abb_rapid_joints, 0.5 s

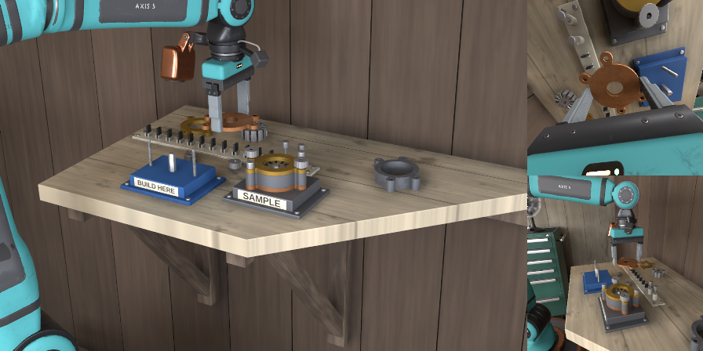R joints 25 -12 112 0 80 -109, 484 -201 111, 0 0 -100, -99 11 0, 84. Camera -925 -918 712, 83 38 -42, 41 -91 -2
MoveAbsJ [25.4,-12.4,111.7,-0.1,80.3,-108.9], vmax, fine, tool0;
g_MoveTo 83.6;

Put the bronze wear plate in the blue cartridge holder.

MoveAbsJ [22.0,-23.9,120.6,0.0,83.5,-105.1], vmax, fine, tool0;
g_MoveTo 71.0;
